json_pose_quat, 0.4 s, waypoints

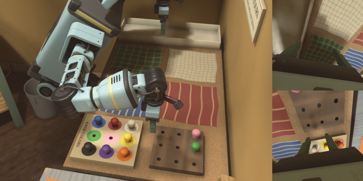R 382 -582 909, 1 1 -100, -14 -99 -1, 50. L 431 29 962, 0 0 -100, 0 -100 0, 110. Base. Camera 346 -1299 1730, -3 74 -67, 100 3 -1
{"right": {"position": [0.382, -0.582, 0.909], "rotation": [0.006, -0.997, 0.072, -0.004], "gripper": 0.050}, "left": {"position": [0.431, 0.029, 0.962], "rotation": [0.000, -1.000, 0.000, 0.000], "gripper": 0.110}, "base": [0.000, 0.000, 0.000]}

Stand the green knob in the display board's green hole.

{"right": {"position": [0.532, -0.633, 0.897], "rotation": [0.005, -0.997, 0.072, -0.009]}, "left": {"position": [0.431, 0.029, 0.961]}}
